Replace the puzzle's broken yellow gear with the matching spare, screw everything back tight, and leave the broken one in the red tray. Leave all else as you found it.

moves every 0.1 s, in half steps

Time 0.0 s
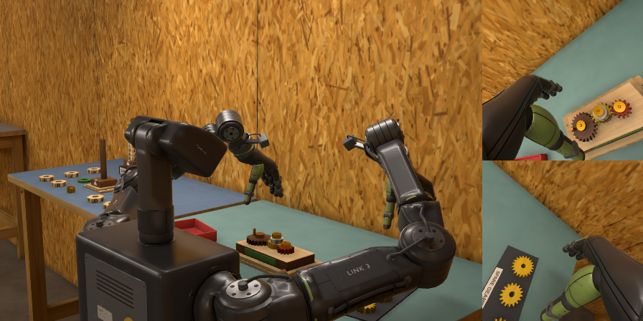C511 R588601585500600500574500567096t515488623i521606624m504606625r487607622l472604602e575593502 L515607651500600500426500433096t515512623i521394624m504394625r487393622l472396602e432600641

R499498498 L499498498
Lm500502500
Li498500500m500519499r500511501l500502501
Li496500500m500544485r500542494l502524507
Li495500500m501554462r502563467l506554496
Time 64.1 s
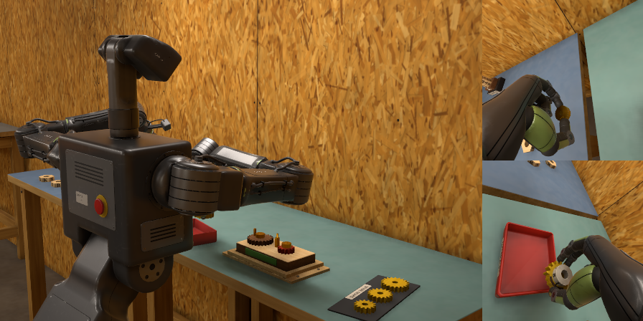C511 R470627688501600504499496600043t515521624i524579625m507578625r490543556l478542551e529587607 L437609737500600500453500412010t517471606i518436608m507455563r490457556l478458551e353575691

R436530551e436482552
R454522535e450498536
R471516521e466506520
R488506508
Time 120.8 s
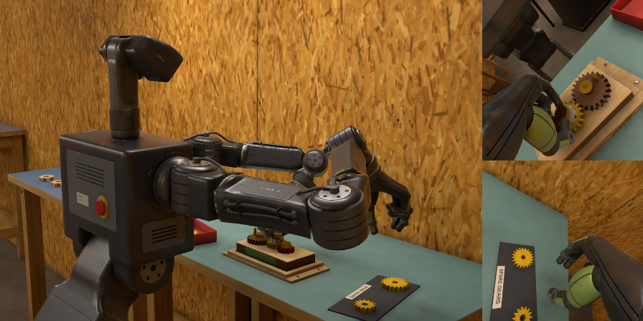C511 R578605581504600502593495537042t516519624i524575625m507575625r490540566l479539560e537574497 L523634645500600499591500542010t518471606i517436608m506455563r490457556l478458551e475580664

hold
Lt499496498i501507497
L498498501t500499499i500502499l500500501
Lt501502500i500499500
Lt500504501i499497500
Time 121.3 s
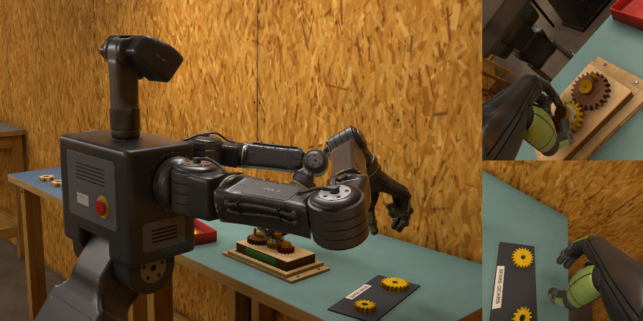C511 R578605580504600502593495537042t516519624i524575625m507575625r490540566l479539560e537574497 L524634646500600499591500542011t518471606i517435608m506455563r490457556l478458551e475580664

Lt500506502i500496500
Lt500503500
Li500497500m500500501r500500501
Li500499500m500501505r500501502l500500502
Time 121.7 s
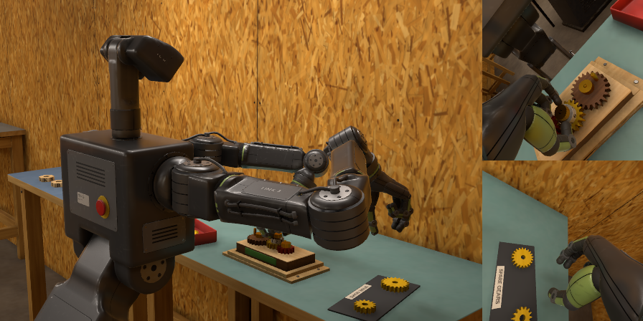C511 R578605580504600502593495537042t516519624i524575625m507575625r490540566l479539560e537574496 L524634646500600500591500542018t518476607i517430608m506455564r490457556l477458552e475580664

L496498499500496500500t499500500m500500506r500502506l501502505
L496498501500474500500i500500499m500500506r500501504l501501503
L497498503500448500500m500500506l501502505
L497498503500418500500m500501505r500500502e463506563
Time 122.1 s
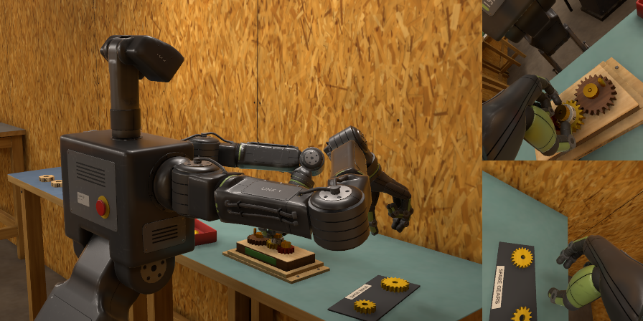C511 R578605580504600502593495537042t516519624i524575625m507575625r490540566l479539560e537574496 L524634646500600500575500566017t517476607i517430608m506456572r490459561l478461557e473581668

L497498503500396500500l501501503
L497496503498386501500r500500502e428510593
L496496501498386501500i500501500r500500502
L496496501500386500500r500500502l500500501e413492580
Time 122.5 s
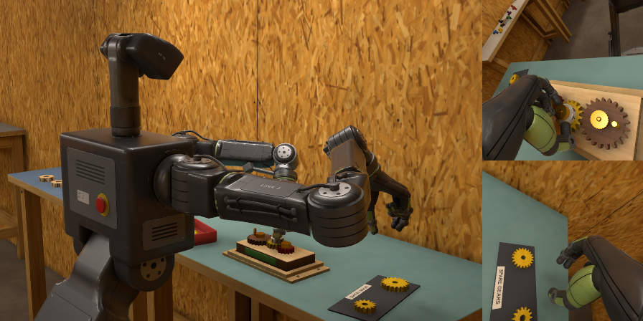C511 R578605581504600502593495537042t516519624i524575625m507575625r490540566l479539560e537573496 L524634646499600501500499600017t517476607i517430608m506457574r490459564l479461559e458582687

L496496499499388498500r500500502
L498494499498402499500e435464549
Re501498502 L498494499498416499500r500501501
L496498501498422499500
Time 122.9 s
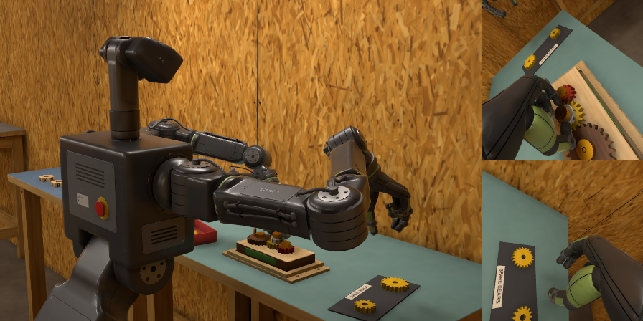C511 R578605580504600502593495537042t516519624i524575625m507575625r490540566l479539560e537575496 L524634646499600501440499580017t517476607i517431608m506457574r490459566l478461560e443574698

L498496501498430499500
L496500499498438501500
L495496497500440500500e502462493
L493498498501436502500e502504499
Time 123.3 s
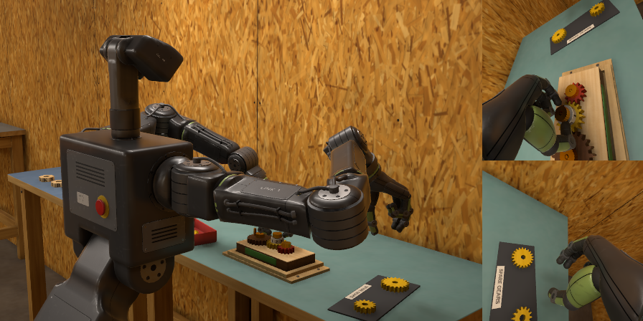C511 R578605580504600502593495537042t516519624i524575625m507575625r490540566l479539560e537574496 L523634646500600500409500541017t517475607i517431608m506457574r490460566l478461560e441563699

L496500499501428502500e509550502
L499498502500422500500e518566497
L499498502500412500500
L498498501501398502500
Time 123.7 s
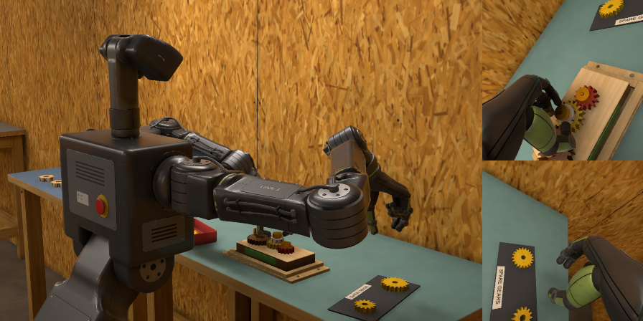C511 R578605581504600502593495537042t516519624i524575625m507575625r490540566l479539560e537574496 L523634646499600499403499474017t517475607i517431608m506457574r490460566l478461560e445573698

L499498498502388501500e578506445
L498498499502384501500e582498434
L498498499502386501500e577500429
L498496499501384502500e573502422
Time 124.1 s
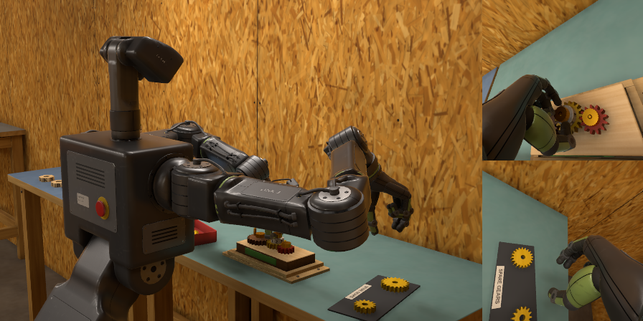C511 R578605580504600502593495537042t516519624i524575625m507575625r490540566l479539560e537575496 L524633646501600499458500409017t517476607i517431608m506457574r490460566l478461560e461574685

L496498499501384502500
L496500499501386504500e555514425
Re499500498 L497500497501386504500e547484426
L499496498501386502500e538466430
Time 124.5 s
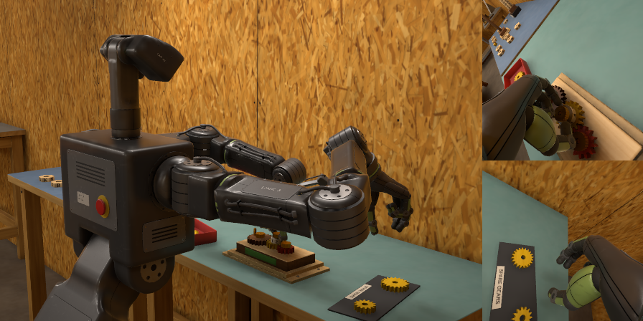C511 R578605581504600502593495537042t516519624i524575625m507575625r490540566l479539560e537574497 L523634646499600500543500410017t517476607i517431608m506457574r490460566l478461560e473575669

L498496499500406500500e528472446
L498496499500440500500
L496498501500464500500e509500481
L496500499500474500500e509472474
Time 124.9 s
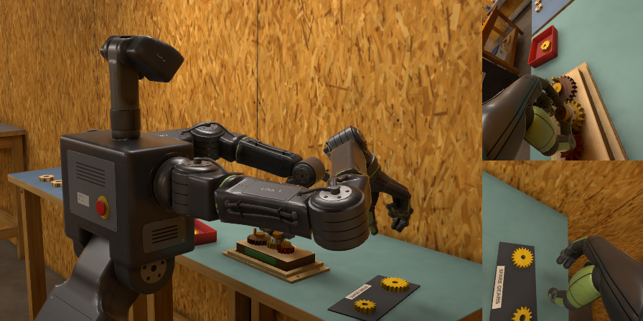C511 R578605581504600502593495537042t516519624i524575625m507575625r490540566l479539560e537574497 L523634646499600500577500436017t517476607i517431608m506457574r490460566l478461560e476571661

L498498499500480500500e508446464
L500496500499488498500
L498496501
hold
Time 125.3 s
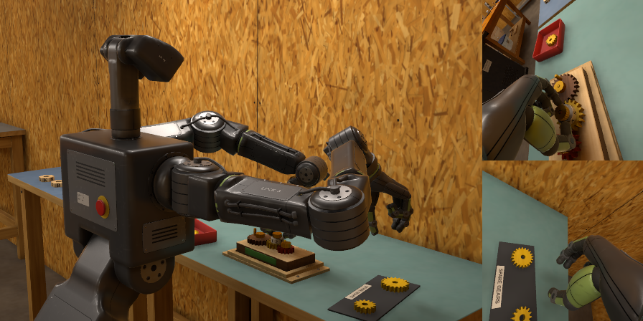C511 R578605580504600502593495537042t516519624i524575625m507575625r490540566l479539560e537574496 L523633645500600500582500442017t517476607i517431608m506457574r490460566l478461560e477564657

hold
hold
Lt500495500i500505500
hold
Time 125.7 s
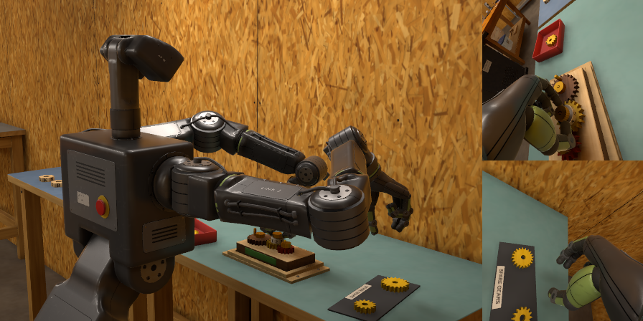C511 R578605580504600502593495537042t516519624i524575625m507575625r490540566l479539560e537574497 L523633646500600500582500442013t517473607i517433608m506457574r490460566l478461560e477564658

L496498499i501505500
Li500499500
Lt500502499i500501499
Lt500499498i500504498m500500499r500500499l500500499
Lt500496497i501507497m500500497r500500497l501500497
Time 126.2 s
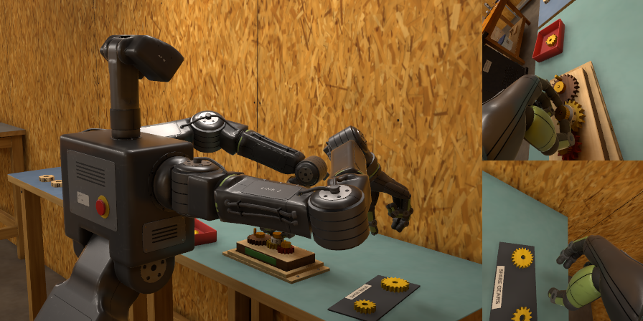C511 R578605580504600502593495537042t516519624i524575625m507575625r490540566l479539560e537574497 L523633646500600500582500442011t517472606i517434607m506457574r490460566l478461560e477564658

Lt501494498i502508497
Li501507497m500500497r500500497l501499497
Lt501494498i501508497m500500497r500500497l501499497
Lm500500497
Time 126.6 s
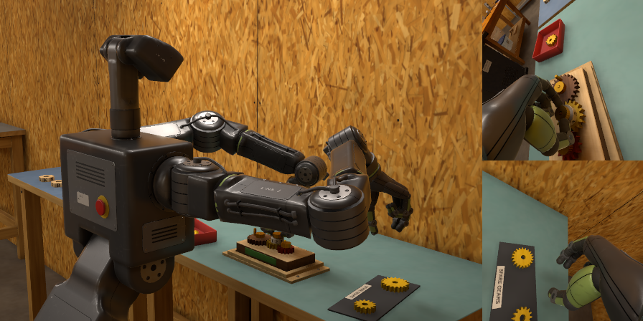C511 R578605580504600502593495537042t516519624i524575625m507575625r490540566l479539560e537574497 L523633646500600500582500442009t517471605i518435607m506456570r490460562l479460556e477564658

Lm500500497r500500497l500500498
L496498499500502500500i502509497m500500497l500500498
L496500499500520500500m500500497r500499497l500500498e498506507
L496500499500544500500e494516521
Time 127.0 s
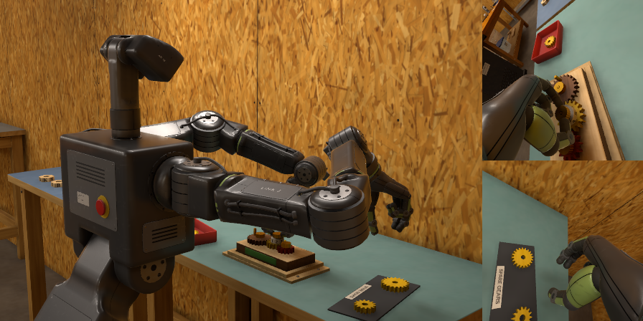C511 R578605580504600502593495537042t516519624i524575625m507575625r490540566l479539560e537574496 L523633646500600500578500437009t518470606i518435608m506456566r490460558l479460553e477564659

L496500501500572500500m500499497l500499498e486524538
L496500501500596500500e478534552
L497500503500606500500r500499499l500499499e470536561
L497500503499606498500e465528563
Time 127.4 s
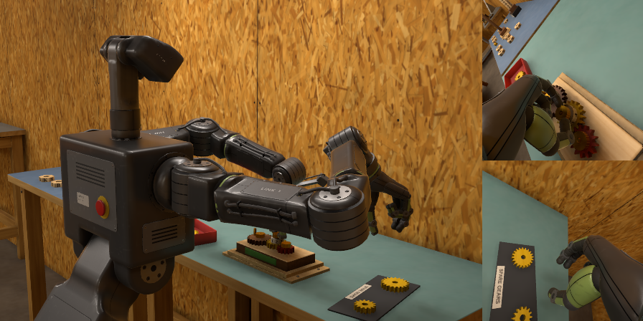C511 R578605580504600502593495537042t516519624i524575625m507575625r490540566l479539560e537574497 L523633646499600499533500405010t518470606i518435608m506455563r490459557l478459551e472570670

L499500502499606498500
L498500501499606498500r499499499l500499500
L498498501499608498500
L498498501499606498500e437482563
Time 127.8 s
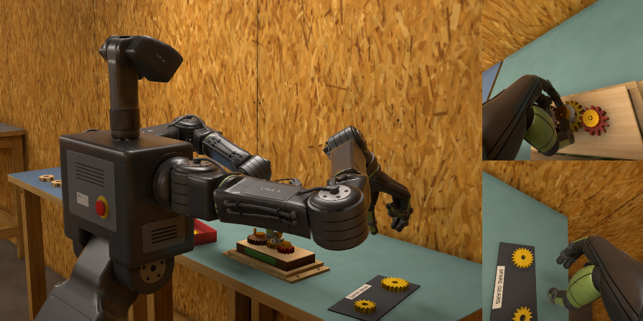C511 R578605581504600502593495537042t516519624i524575625m507575625r490540566l479539560e537574497 L523633646500600499445499417010t518470606i518436608m506455563r490458556l478458551e461569684

L498498501499606498500
L498498501499606498500e427492557
L498498499499600498500
L498498499499592498500
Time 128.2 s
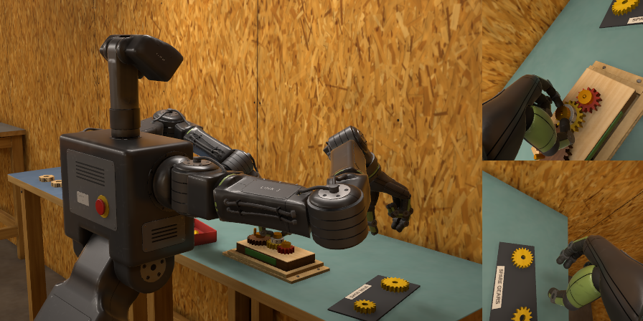C511 R578605581504600502593495537042t516519624i524575625m507575625r490540566l479539560e537574496 L523633646499600500402499481010t518470606i518436608m506455563r490458556l478458551e446567696

L498498501499584498500e466492519
L498498501499572498500
L498498501500564500500
L498498501500564500500
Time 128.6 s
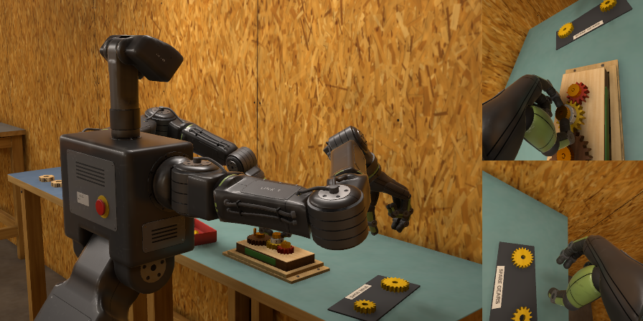C511 R578605580504600502593495537042t516519624i524575625m507575625r490540566l479539560e537574496 L523634646499600500407499538010t518470606i518436608m506455563r490458556l478458551e441566699

L501498502499564498500e501548504
L501498502499564498500e502580501
L498498501499568498500e514588492
L498500501499580498500e534576475
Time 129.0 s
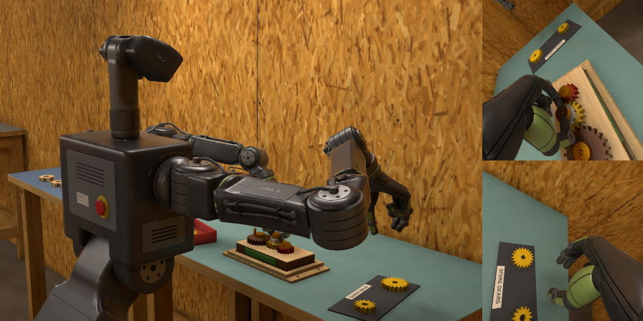C511 R578605580504600502593495537042t516519624i524575625m507575625r490540566l479539560e537574496 L524634646499600500431500573010t518470606i518436608m506455563r490458556l478458551e442580699

L498500501501592498500
L498500501501602498500
L498500501500604500500
L496500499500584500500e566488443
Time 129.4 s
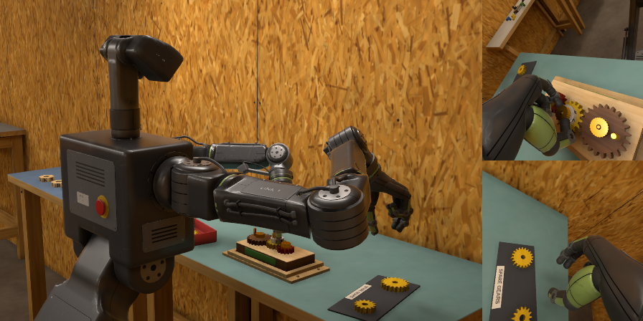C511 R578605580504600502593495537042t516519624i524575625m507575625r490540566l479539560e537574496 L524634646499600499505501600010t519470606i518435608m506455563r490458556l478458551e456587688

L496500499501558498500
L496500501501532498500
L496500501500512500500
Lt497494498i501509495r500499500
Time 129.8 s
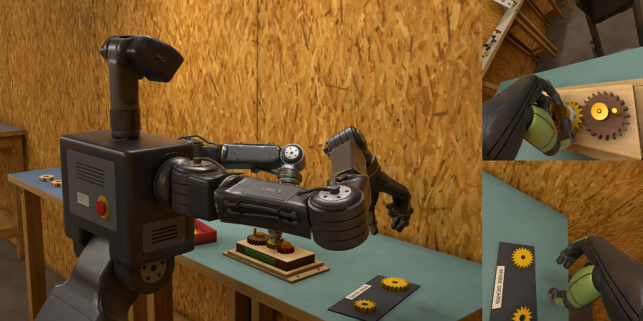C511 R578605580504600502593495537042t516519624i524575625m507575625r490540566l479539560e537574496 L523634646500600499533501594010t520470606i518435608m506455563r490458556l478458551e462585683

hold
hold
L498500501502514499500
L498500501502530499500e529490471
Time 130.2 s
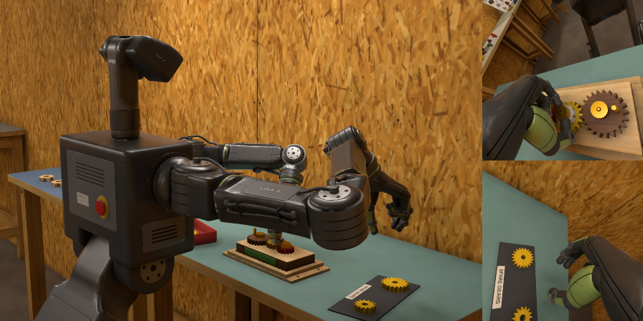C511 R578605581504600502593495537042t516519624i524575625m507575625r490540566l479539560e537574496 L524634646500600500540500592010t519471606i518436608m506455563r490457556l478458551e463585682

L498498501500526500500
hold
hold
hold
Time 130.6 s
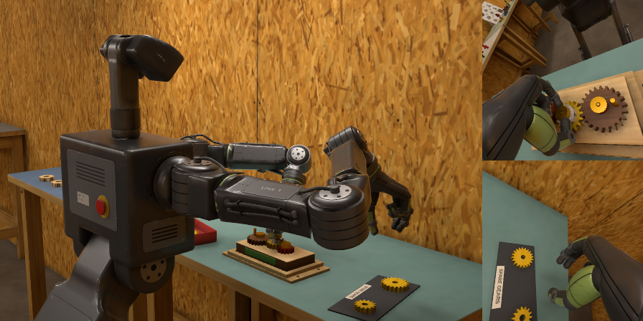C511 R578605580504600502593495537042t516519624i524575625m507575625r490540566l479539560e537574496 L524634646500600500547500588010t519471606i518436608m506455563r490457556l478458551e466584679

Lt497493497i502510495
Lt499484492i504518489m500500501r500500501l501501501
Lt501474485i506526481
Lt502472483i507528479
L496498501500502500500t502471482i507529478r500500499l500499499
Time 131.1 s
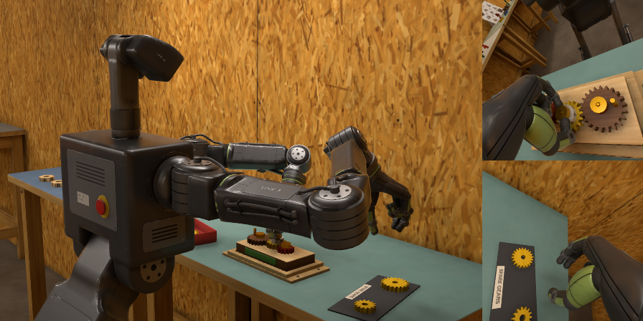C511 R578605580504600502593495537042t516519624i524575625m507575625r490540566l479539560e537574496 L524634646500600500547500588009t519470606i517435608m506455564r490457557l479459552e466584679

L496500501500506500500m500500499
L496500501500512500500t501471482
L496500501500516500500
L496500501500518500500
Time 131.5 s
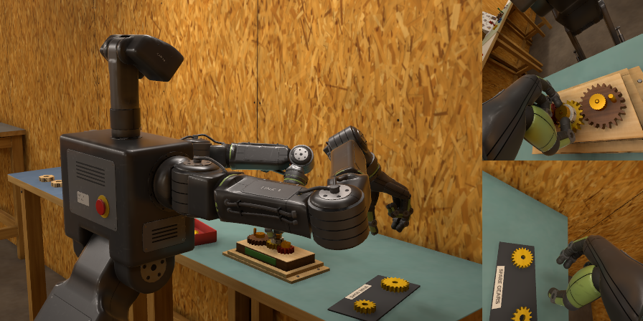C511 R578605580504600502593495537042t516519624i524575625m507575625r490540566l479539560e537574496 L524634646500600500555500584009t519469606i517435608m506455563r490457556l478458551e467583677

L496500501500518500500
L496500499500516500500
L496500499500516500500
L496500499498518501500
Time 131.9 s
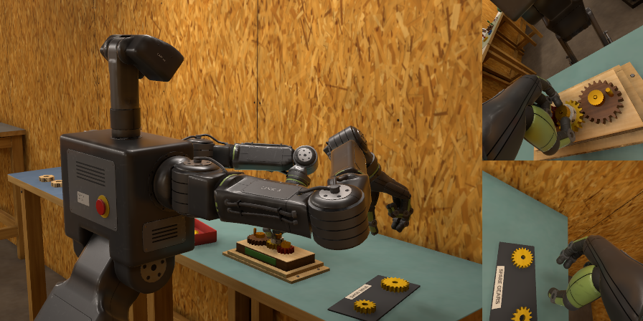C511 R578605580504600502593495537042t516519624i524575625m507575625r490540566l479539560e537574496 L524634646500600500563500578009t519469607i517435608m506455563r490457556l478458551e469583674

hold
L494502500500506500500
hold
Lt500473482
hold
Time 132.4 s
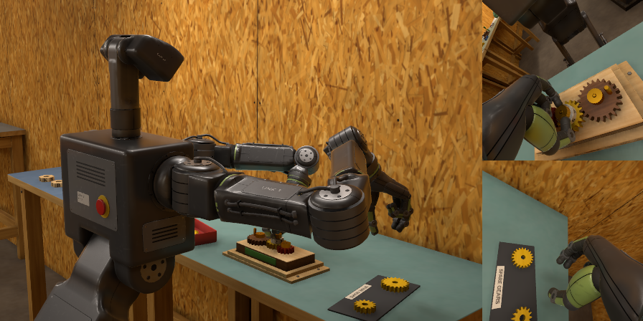C511 R578605580504600502593495537042t516519624i524575625m507575625r490540566l479539560e537574496 L524634646500600500567500574009t519469607i517435608m506455563r490457556l478458551e470583673

L494502502500512500500
L494502500500524500500
L494502500500520500500
hold
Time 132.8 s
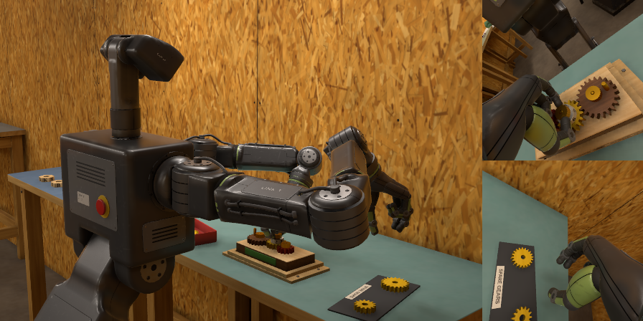C511 R578605580504600502593495537042t516519624i524575625m507575625r490540566l479539560e537574496 L524634646500600500574500567009t520469606i517435608m506455563r490457556l478458551e472582670

hold
L494502502500510500500
L494502502500516500500
L494502502500512500500
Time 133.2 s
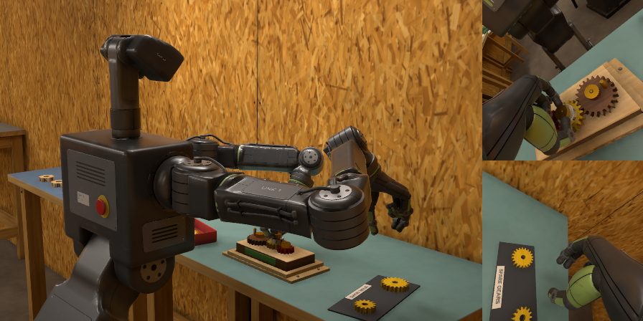C511 R578605580504600502593495537042t516519624i524575625m507575625r490540566l479539560e537574496 L524634645500600500578500562009t520469607i517435608m506455563r490457556l478458551e473582669

hold
hold
L494502502500508500500t498473483
L494502502500514500500
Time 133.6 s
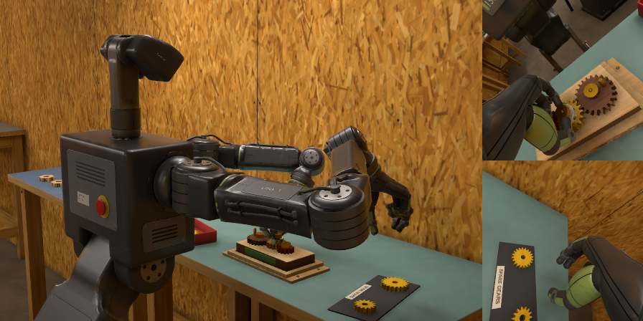C511 R578605580504600502593495537042t516519624i524575625m507575625r490540566l479539560e537574497 L524634645500600500581500559009t520469607i517435608m506455563r490457556l478458551e473582668

hold
L494502502
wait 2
Lt497485493i503518491
Lt501500500i500501500
Lt500502500i500498500
Lt500505501i500495500
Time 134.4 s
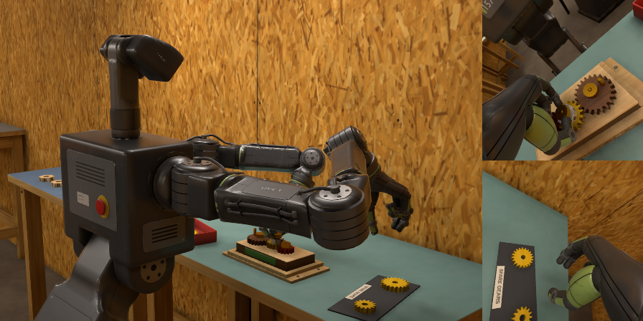C511 R578605580504600502593495537042t516519624i524575625m507575625r490540566l479539560e537574497 L524634645500600500582500557010t521470607i517434609m506455563r490457556l478458551e473582667

Lt498510501i499491499m500501503r500501502l500501501
Lt497509501i499491499m500500506r500501504l500500503
Lt496506499i499496499m500500506l500501503
Lt497502499m500500506r500501506l501502506
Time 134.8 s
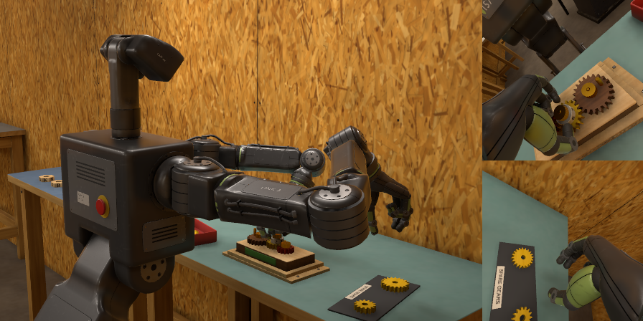C511 R578605581504600502593495537042t516519624i524575625m507575625r490540566l479539560e537574496 L524634646500600500583500556024t518480607i516425607m506456568r490458560l478459553e473582667

L496490499i500502500m500501505r500501505
L496478499m500500504r500501505l500500503
L492462507500494500500r500500502l500500502e493470512
L481448520500484500500r500500501e480456537
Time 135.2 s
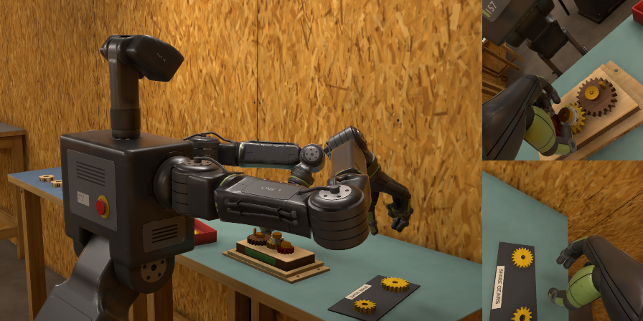C511 R578605580504600502593495537042t516519624i524575625m507575625r490540566l479539560e537574496 L523630646500600500582500558024t516480607i516426607m506456573r490460565l478460558e473579669

L467436535500472500500m500500501e460462562
L456430547498462501500e443466575
L451432552498458501500
L450434550498456501500
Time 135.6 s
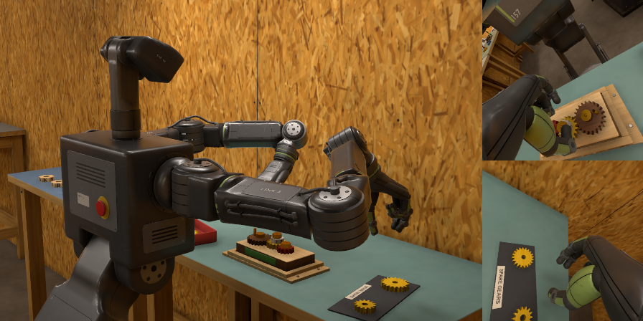C511 R578605581504600502593495537042t516519624i524575625m507575625r490540566l479539560e537575497 L515616656500600500564500577024t516480607i516427607m506456574r490459566l478461559e461571685

L460440541500462500500
L471460529500474500500
L484478515500486500500
hold
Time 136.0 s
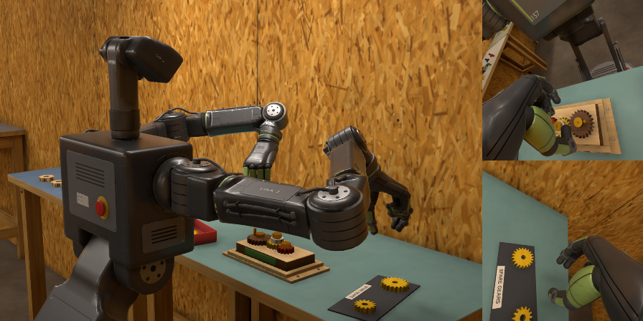C511 R578605580504600502593495537042t516519624i524575625m507575625r490540566l479539560e537575496 L509607663500600500546500589024t516480607i516427607m506456574r490459566l478461559e451568693

hold
hold
hold
hold
